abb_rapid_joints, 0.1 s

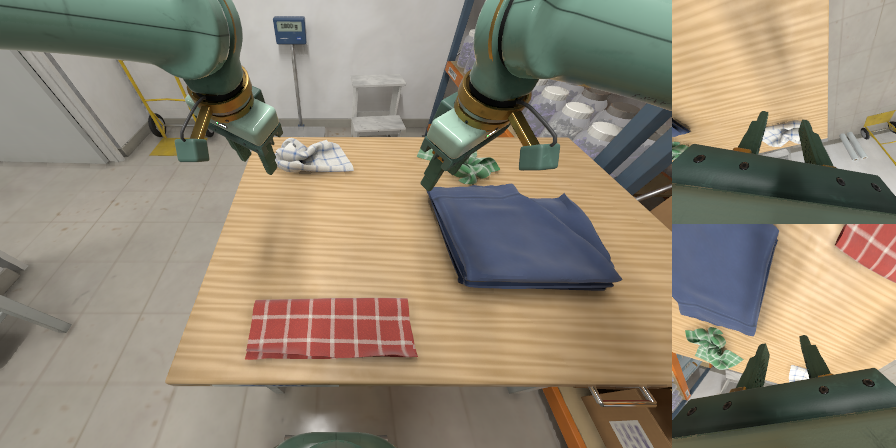R joints 114 42 -83 114 127 -116 75, 512 -165 998, 26 0 -96, -56 81 -15, 44. L joints 136 32 -113 107 120 -84 67, 552 135 996, 34 0 -94, 46 87 16, 44. Torso joints 222. Base. Head 0 50. Camera 195 1 1250, 64 0 -77, 0 -100 0
T_ROB_R: MoveAbsJ [113.6,42.4,-83.2,114.4,126.6,-115.8,74.8], vmax, fine, tool0;
T_ROB_R: g_MoveTo 43.5;
T_ROB_L: MoveAbsJ [135.9,32.2,-113.4,107.2,120.0,-84.4,67.3], vmax, fine, tool0;
T_ROB_L: g_MoveTo 44.0;
Set_torso [221.5];
Set_base [0.0,0.0,0.0];
Set_head [0.1,49.9];

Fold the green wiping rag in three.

T_ROB_R: MoveAbsJ [113.3,42.7,-83.1,114.3,126.4,-115.7,74.3], vmax, fine, tool0;
T_ROB_L: MoveAbsJ [135.8,31.7,-113.4,106.8,120.1,-84.5,67.3], vmax, fine, tool0;
Set_base [6.8,-13.5,-1.7];
